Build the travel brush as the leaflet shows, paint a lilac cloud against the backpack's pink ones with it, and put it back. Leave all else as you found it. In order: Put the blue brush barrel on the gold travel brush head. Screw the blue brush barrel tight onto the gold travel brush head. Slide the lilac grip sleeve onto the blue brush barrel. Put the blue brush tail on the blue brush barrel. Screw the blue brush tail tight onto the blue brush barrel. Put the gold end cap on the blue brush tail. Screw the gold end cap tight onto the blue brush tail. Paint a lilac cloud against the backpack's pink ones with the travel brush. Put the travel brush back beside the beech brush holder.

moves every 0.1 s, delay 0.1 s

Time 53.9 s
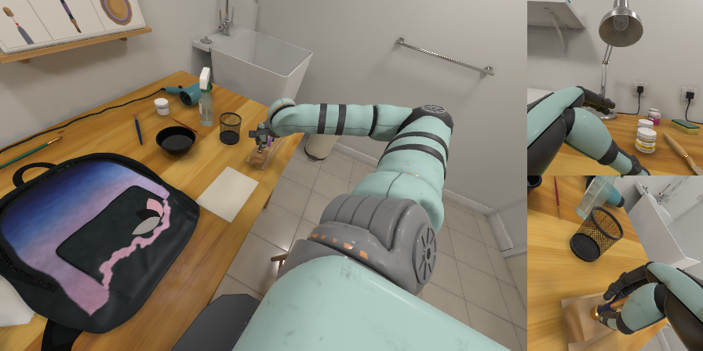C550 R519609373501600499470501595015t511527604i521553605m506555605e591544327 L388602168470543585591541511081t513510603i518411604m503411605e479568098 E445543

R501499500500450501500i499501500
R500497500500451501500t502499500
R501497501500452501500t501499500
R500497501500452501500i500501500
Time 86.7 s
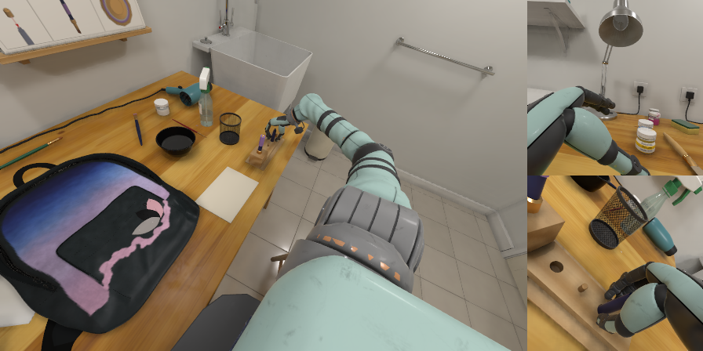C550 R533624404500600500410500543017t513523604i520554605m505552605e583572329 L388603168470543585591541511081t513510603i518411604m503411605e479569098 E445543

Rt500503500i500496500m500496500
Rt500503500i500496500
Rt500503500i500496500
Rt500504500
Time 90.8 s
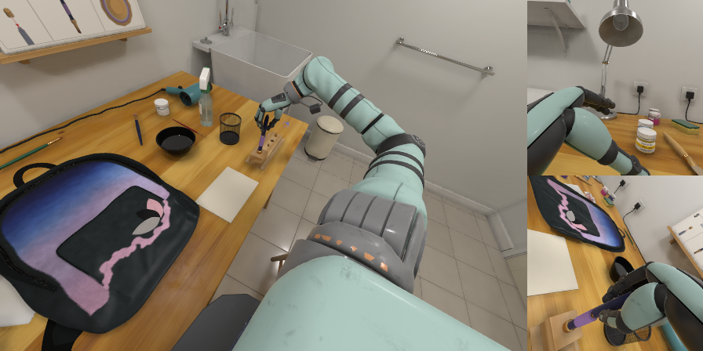C550 R519591373492600500401492485006t512528604i520548605m505547605e592561326 L388603168470543585591541511081t513510603i518411604m503411605e479569098 E445543

R501502499500521500500
R501501498500540500500
R502501498500548500500t502512496i499495498m499493497
R501501499501549500500t503514495i499494498
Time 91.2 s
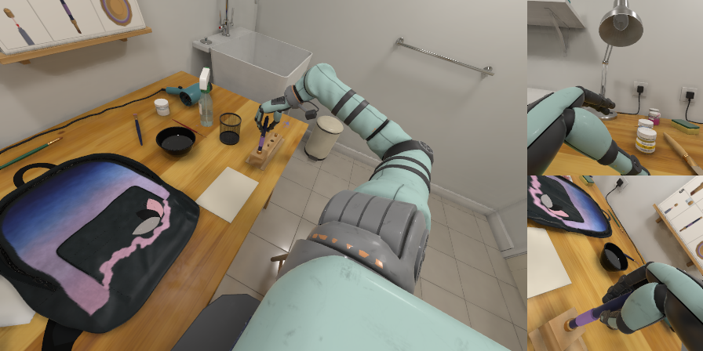C550 R519592373493600502402493516006t510528604i520547605m506547605e596561322 L388603168470543585591541511081t513510603i518411604m503411605e479569098 E445543

R500501499501549500500m499492496e509483493
R499501499500549500500t504513496
R499501499500550501500t504512496m500491496
R499500499501550501500
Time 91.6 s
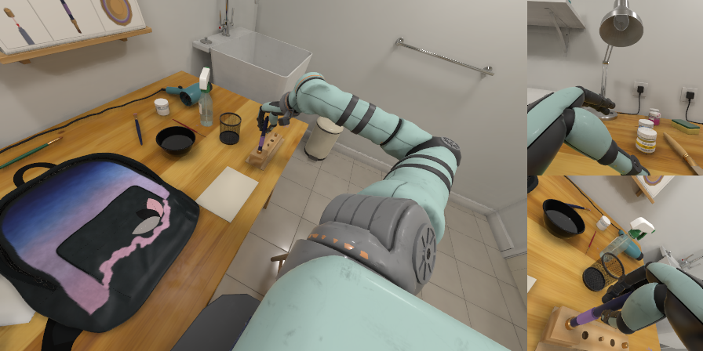C550 R519592373498600506439494579005t510530603i521547605m505547605e600553319 L388603168470543585591541512081t513510603i518411604m503411605e479569098 E445543

R500500500501549500500
R500500501501546499500
R500500500501529499500
Rt504513496i497493497m500493497
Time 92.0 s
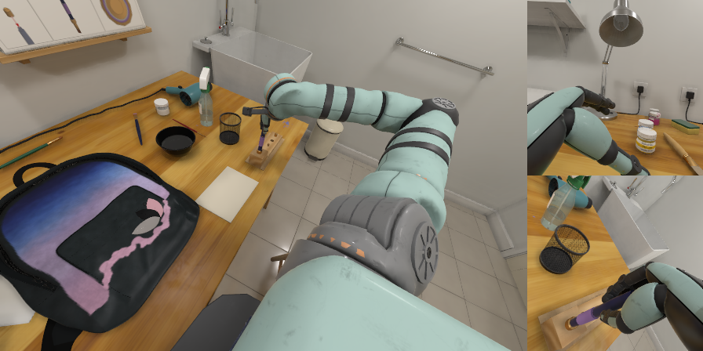C550 R519592373502600507507493599005t511529604i521547605m505546605e588538329 L388602168470543585591541512081t513510603i518411604m503411605e479569098 E445543

hold
R502500500500501500500
hold
hold
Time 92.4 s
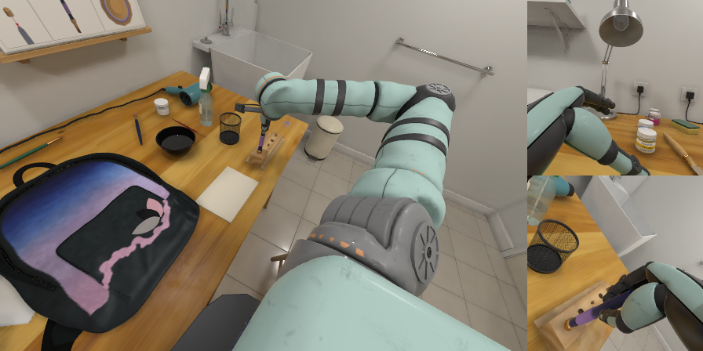C550 R519592373503600507516492598006t513529604i520549605m505546605e586536330 L388602168470543585591541511081t513510603i518411604m503411605e479568098 E445543

Rt501509497i499493498m499495498
R500499499t500503499i500498499m500498499
Rt500499500i500501500m500501500
R501498500500496500500t500499500m501502500
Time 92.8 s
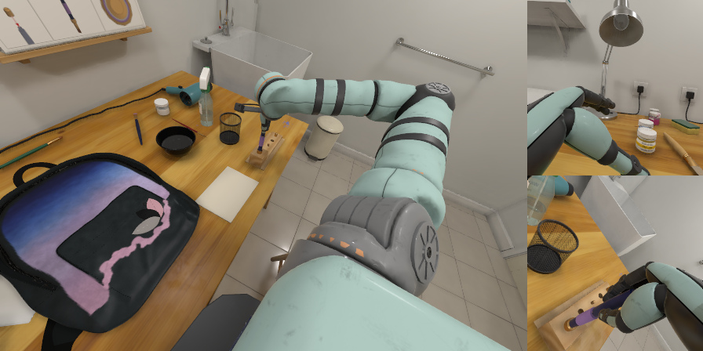C550 R519591373503600507516492598006t513529604i520549605m505546605e586535330 L388602168470543585591541511081t513510603i518411604m503411605e480568098 E445543

R501498500498479500500t500498500i499502500m500502500
R501498500497460501500t500498500i500502500m500503500
R502498500497451501500t500496500i500504500m500505500
R502499500497449500500m500504500
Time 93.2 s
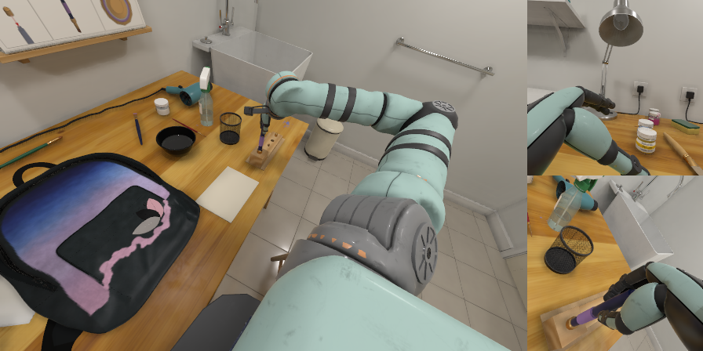C550 R519591373501600505485495599011t513527604i520551605m505548605e594544325 L388602168470543585591541511081t513510603i518411604m503411605e480568098 E445543

R501499501497449499500t500498500m500505500
R500498501498450499500
R500498501498450500500
R501498501499450501500
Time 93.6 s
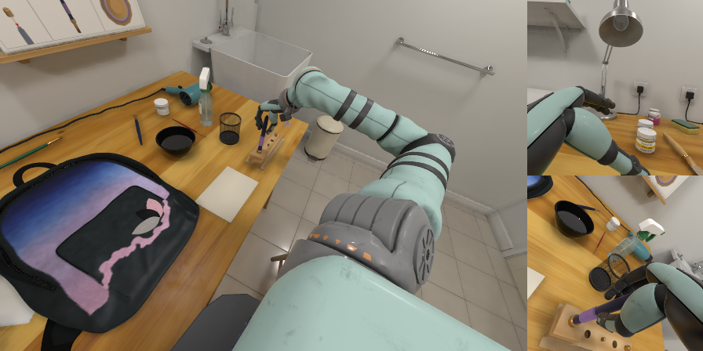C550 R518591373501600501420500560018t513524604i520555605m505554605e598555320 L388602168470543585591541511081t513510603i518411604m503411605e479568098 E445543

R500498500500450501500
R500498499500449500500
R500497499500449500500
R500497500499454500500e470490523
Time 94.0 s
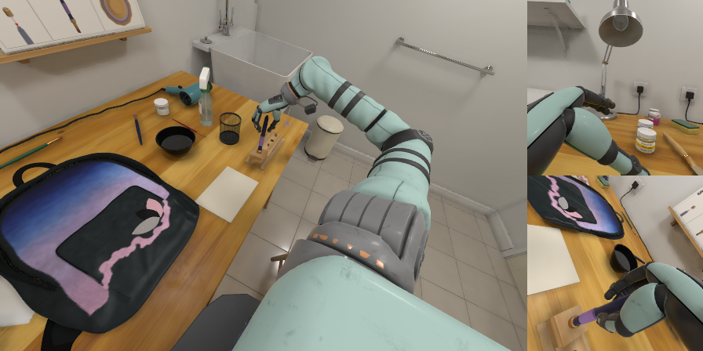C550 R518592373500600500401501487019t513524604i520555605m505555605e591557327 L388602168470543585591541511081t513510603i518411604m503411605e479568098 E445543

R501497500500472500500
R501497499500491500500
R501498499500499500500
R501498499
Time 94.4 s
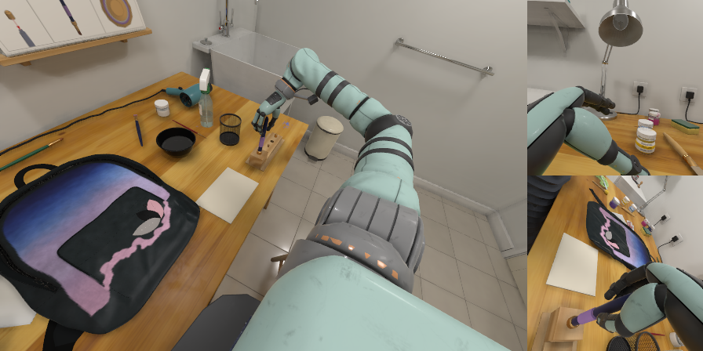C550 R518592373500600500416500446019t513524604i520555605m505555605e583555333 L388603168470543585591541511081t513510603i518411604m503411605e479569098 E445543

Rt500502501i500497500m500497500
Rt500504501i500494500m500495500
Rm500495500
R500498499t500506500i500495500m500495500
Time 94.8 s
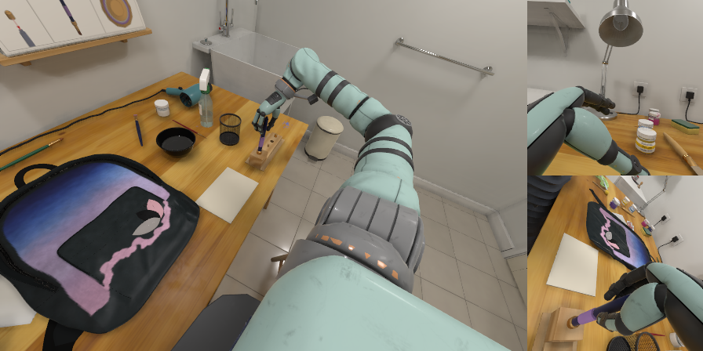C550 R518592373500600500416500446015t513525605i520552606m505553605e583555334 L388603168470543585591541511081t513510603i518411604m503411605e479569098 E445543

Rt500504499i500498499m500499499
Rt501512496i499494498m500495498
Rt502520492i498491496m499491495
Rt502521491i498489496m499490495
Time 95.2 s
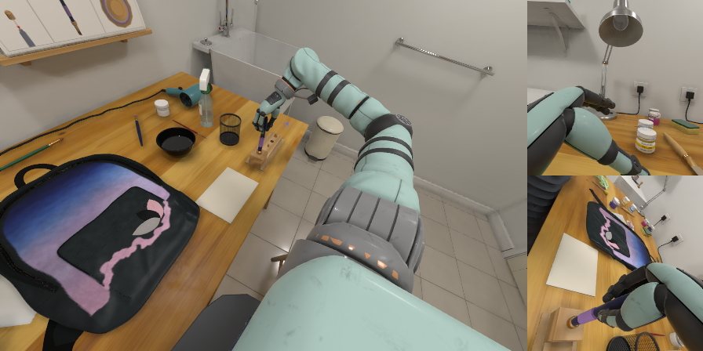C550 R518592373500600500416500446008t513529605i520549605m505550605e583555334 L388603168470543585591541511081t513510603i518411604m503411605e479569098 E445543

Rt502521491m499489495
R501500499t502521491i498488495
R501502499500503500500m500489495
R500501499500521500500
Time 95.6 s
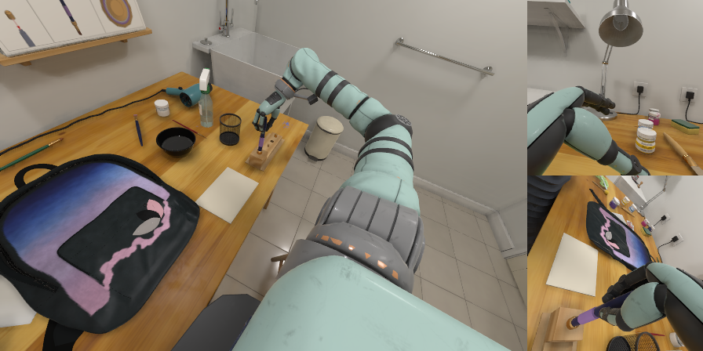C550 R518592373500600500416500446005t513531604i520548605m505549605e583555334 L388603168470543585591541511081t513510603i518411604m503411605e479569098 E445543

R501501499500540499500t501519492i497491496m500490495
R502502499500549500500
R501502500500551500500t501518493i497492497
R501502500500550500500t502518493
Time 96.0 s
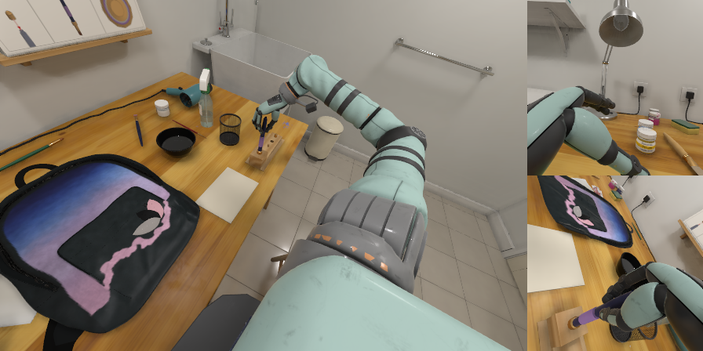C550 R518593373501600500401501484005t513531604i520547605m505549605e591558327 L388603168470543585591541511081t513510603i518411604m503411605e479569098 E445543

R501502500500550501500t503518493e515491485
R501502500501550501500
R500502500501550500500
R500502499500551500500
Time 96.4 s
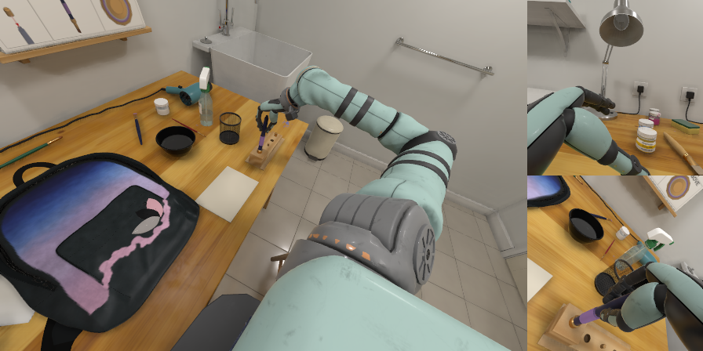C550 R519591373500600500424500565005t511530604i519547605m505549605e599552321 L388602168470543585591541512081t513510603i518411604m503411605e479568098 E445543

R500502499500551500500
R500502500500550500500
R500502501501547500500t504517493i499492497
R501502500501530500500
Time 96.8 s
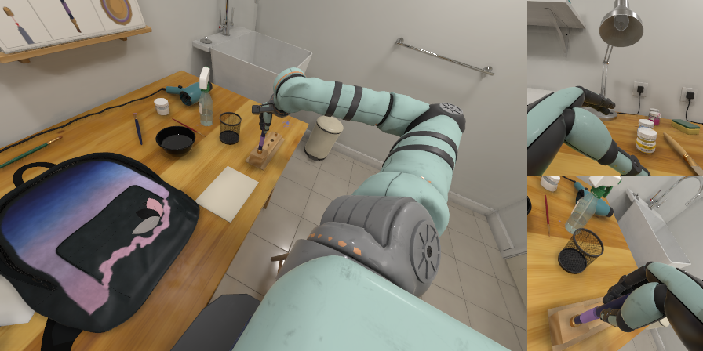C550 R518592373500600499481501598006t511530604i519547605m505550605e592539326 L388602168470543585591541512081t513510603i518411604m503411605e480568098 E445543

R501502500
Rt505518493
hold
Rt503515495i498494498m499492497
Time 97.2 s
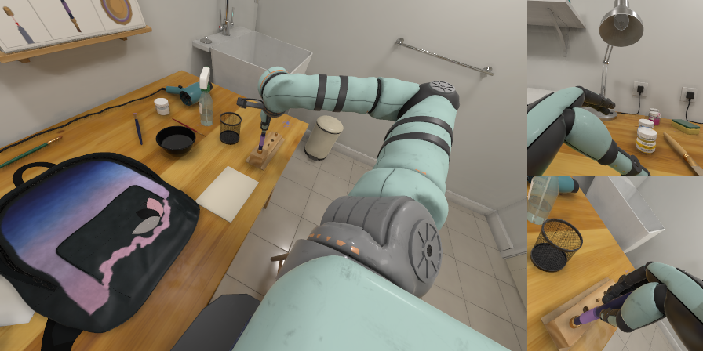C550 R518592373499600501516500599005t512530604i520547605m506550605e586534330 L388602168470543585591541511081t513510603i518411604m503411605e480568098 E445543

R501501500t501505498i499498499m500497499
Rt499499500i500501500m500501500
R501500499t500498500
R501499499500497500500t500498500i500502500m500502500
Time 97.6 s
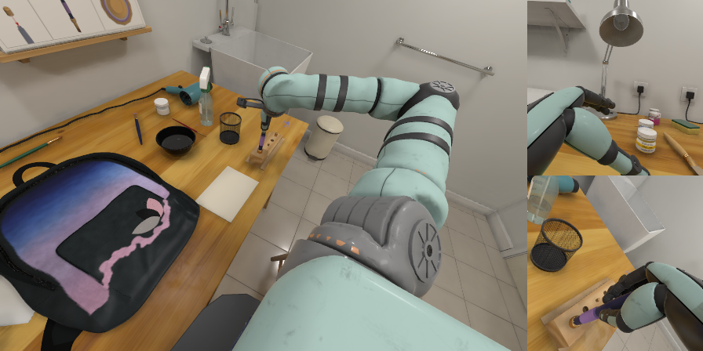C550 R519592373500600500516500599007t512529604i520548605m505550605e586534330 L388602168470543585591541511081t513510603i518411604m503411605e480568098 E445543

R501498500500479500500t500498500i500502500m500503500
R501498500499460500500t500497500i500504500m500505500
R502498499500452500500t500497500
R502498499500450500500i500504500m500502500
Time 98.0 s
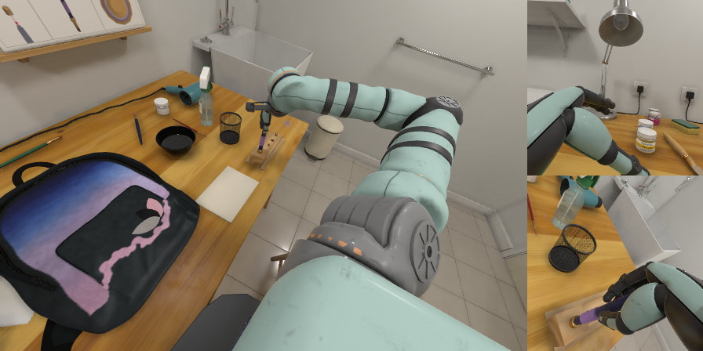C550 R519592373500600500494500600012t512527604i520550605m505552605e593541325 L388602168470543585591541511081t513510603i518411604m503411605e480568098 E445543

R501498500500450501500t501498500
R500498500500450501500i500502500
R500498500500449501500
R500497500500449501500
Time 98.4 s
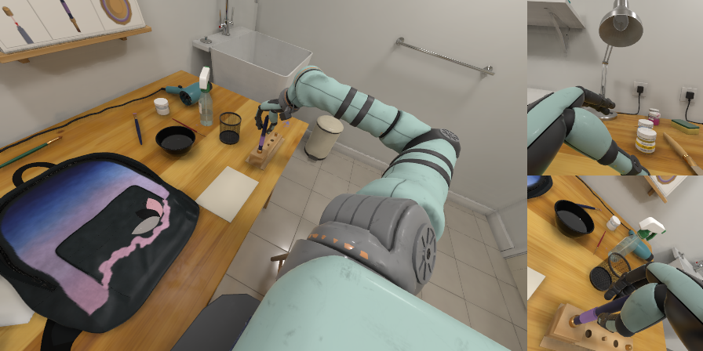C550 R519591373501600500421501561018t512524604i520554605m505555605e599552320 L388602168470543585591541511081t513510603i518411604m503411605e479568098 E445543

R500498500500450501500i500501500
R500498500500450501500
R500498499499450500500
R500497499499453500500
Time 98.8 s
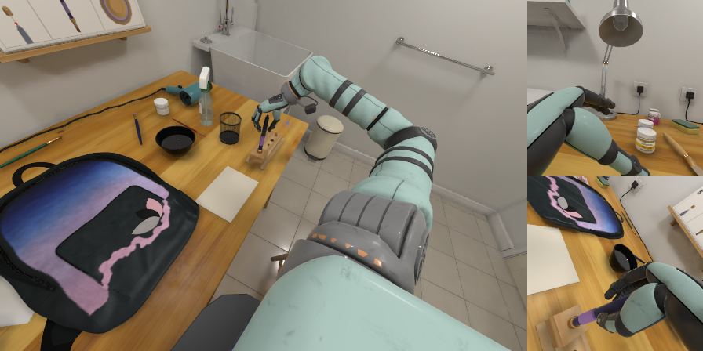C550 R519591373500600500400500498019t513524604i520555605m505555605e591555327 L388602168470543585591541511081t513510603i518411604m503411605e479568098 E445543

R501496500500471501500
hold
R501498498500499499500
hold
